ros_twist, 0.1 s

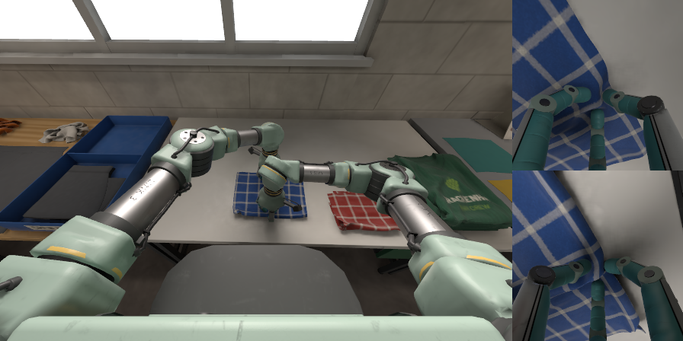R 412 -54 835, 0 0 -100, -48 88 0, 22, tips 0 -18 146, 16 9 147, -18 11 146. L 587 -58 836, 4 -4 -100, 100 -8 4, 20, tips 0 16 146, 17 -8 146, -17 -10 147. Base. Head 0 49. Camera 104 -1 1430, 66 0 -75, 0 -100 0

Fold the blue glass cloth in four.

right_twist: {linear: {x: 0.007, y: -0.001, z: -0.005}, angular: {x: 0.00, y: 0.00, z: 0.00}}
right_gripper: {position: 0.015}
right_thumb: {thumb_x: 0.000, thumb_y: 0.013, thumb_z: 0.000}
right_index: {index_x: -0.010, index_y: -0.011, index_z: 0.001}
right_middle: {middle_x: 0.015, middle_y: -0.009, middle_z: 0.005}
left_twist: {linear: {x: 0.000, y: 0.000, z: 0.000}, angular: {x: 0.00, y: 0.00, z: 0.00}}
left_gripper: {position: 0.012}
left_thumb: {thumb_x: 0.000, thumb_y: -0.015, thumb_z: 0.000}
left_index: {index_x: -0.012, index_y: 0.007, index_z: 0.001}
left_middle: {middle_x: 0.000, middle_y: 0.000, middle_z: 0.000}
cmd_vel: {linear: {x: 0.000, y: 0.000}, angular: {z: 0.00}}
head: {pan: 0.00, tilt: 0.00}
